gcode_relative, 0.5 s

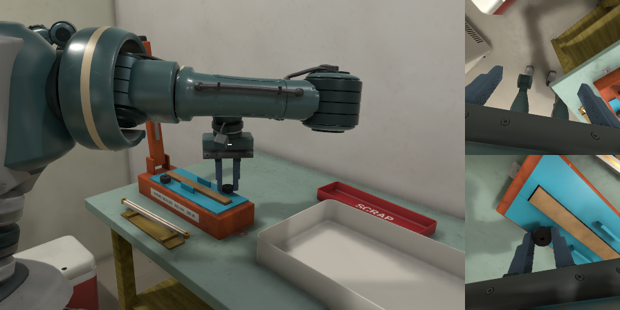R 319 -349 79, 0 0 -100, -21 98 0, 26. L 473 87 191, 0 0 -100, 0 -100 0, 110. Base. Camera -517 -463 462, 93 11 -34, 12 -99 0

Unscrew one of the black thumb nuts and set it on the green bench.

T1 G91 G1 X0.7 Y-0.3 Z0.1 A0.1 B-0.1 C55.4 S10.6
